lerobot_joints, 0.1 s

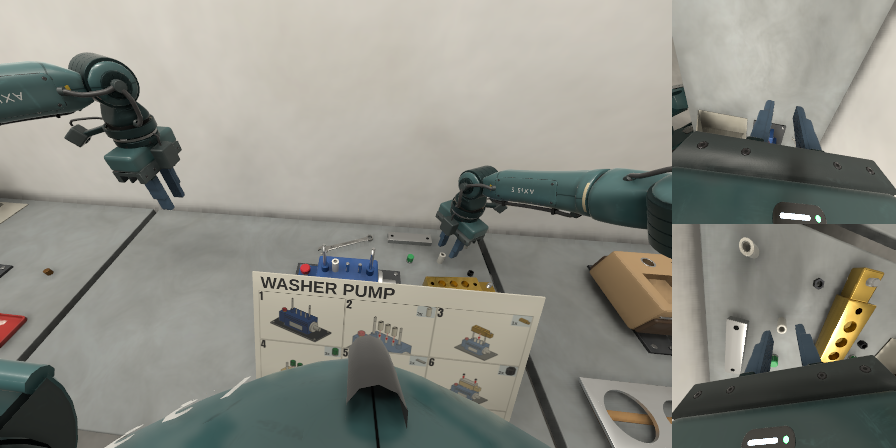R joints 88 25 -124 58 -71 61 -92, 577 -239 66, -1 0 -100, -87 -50 1, 32. L joints 120 62 -122 94 -77 84 -62, 468 373 270, 0 1 -100, 100 0 0, 28. Torso joints 480. Base. Head 6 45. Camera 110 9 590, 70 8 -71, 11 -99 0
{"right_j1.pos": 88.4, "right_j2.pos": 25.3, "right_j3.pos": -123.7, "right_j4.pos": 58.0, "right_j5.pos": -71.3, "right_j6.pos": 61.0, "right_j7.pos": -91.6, "right_grip.pos": 29, "left_j1.pos": 119.6, "left_j2.pos": 61.8, "left_j3.pos": -122.0, "left_j4.pos": 94.3, "left_j5.pos": -77.1, "left_j6.pos": 84.1, "left_j7.pos": -62.0, "left_grip.pos": 25, "t1.pos": 479.9, "forward.pos": 0.0, "left.pos": 0.0, "turn_left.pos": 0.0, "pan.pos": 6.2, "tilt.pos": 44.9}

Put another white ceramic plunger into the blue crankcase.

{"right_j1.pos": 87.6, "right_j2.pos": 24.7, "right_j3.pos": -123.5, "right_j4.pos": 56.9, "right_j5.pos": -71.2, "right_j6.pos": 60.8, "right_j7.pos": -92.0, "right_grip.pos": 29, "left_j1.pos": 119.6, "left_j2.pos": 61.7, "left_j3.pos": -122.0, "left_j4.pos": 94.2, "left_j5.pos": -77.1, "left_j6.pos": 84.1, "left_j7.pos": -62.0, "left_grip.pos": 25, "t1.pos": 479.9, "forward.pos": -0.1, "left.pos": 0.1, "turn_left.pos": 0.0, "pan.pos": 6.2, "tilt.pos": 44.9}
